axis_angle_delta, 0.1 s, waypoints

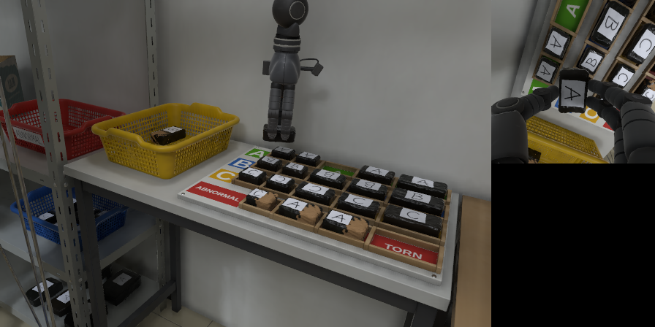R 655 -328 121, 2 1 -100, -87 -49 -2, 44, tips 0 -34 176, 15 32 178, -15 33 178. Base. Camera -123 -772 398, 76 52 -39, 59 -81 5

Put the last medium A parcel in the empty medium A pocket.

position: 2.7 -5.0 -0.9; rotation: -0.03 -0.06 -1.00 8.5; gripper: 2.9; thumb: 0.0 0.7 -0.2; index: 0.0 -0.6 -0.1; middle: 0.0 -0.5 -0.1
base: 0.0 0.0 0.0
